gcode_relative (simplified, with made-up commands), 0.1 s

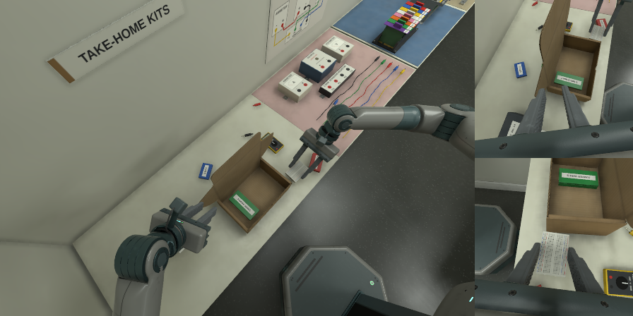R 562 -187 66, 3 52 -85, 100 -8 -1, 54. L 658 175 247, 17 -52 -83, -91 -40 7, 32. Base. Camera 483 179 867, 33 -27 -90, -71 -70 -5

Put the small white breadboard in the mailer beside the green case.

T1 G91 G1 X0.0 Y0.0 Z0.0 A0.0 B0.0 C0.0 S50.1
T2 G91 G1 X7.8 Y10.3 Z-1.3 A0.1 B-1.0 C-3.9 S32.3
